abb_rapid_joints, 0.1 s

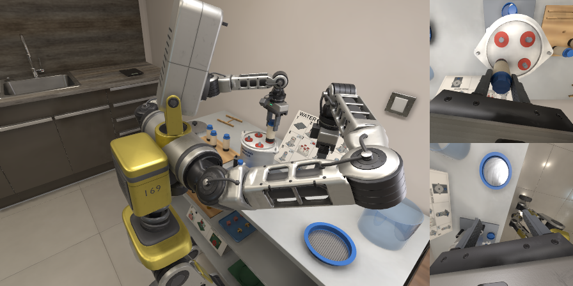R joints 137 53 -116 105 -61 96 107, 398 -255 353, 0 0 -100, -87 -50 0, 88. L joints 102 12 -90 58 -82 98 -143, 549 74 284, 0 0 -100, 17 99 0, 39. Torso joints 415. Base. Camera -202 -550 767, 49 70 -53, 83 -56 3
T_ROB_R: MoveAbsJ [136.9,53.1,-116.5,104.6,-61.3,95.7,106.7], vmax, fine, tool0;
T_ROB_R: g_MoveTo 87.7;
T_ROB_L: MoveAbsJ [101.7,12.4,-89.8,58.1,-81.6,98.3,-143.2], vmax, fine, tool0;
T_ROB_L: g_MoveTo 39.2;
Set_torso [414.5];
Set_base [0.0,0.0,0.0];

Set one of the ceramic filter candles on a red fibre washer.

T_ROB_L: MoveAbsJ [101.7,12.4,-89.8,58.2,-81.6,98.2,-143.2], vmax, fine, tool0;
T_ROB_L: g_MoveTo 50.2;
Set_base [-0.1,0.0,0.0];
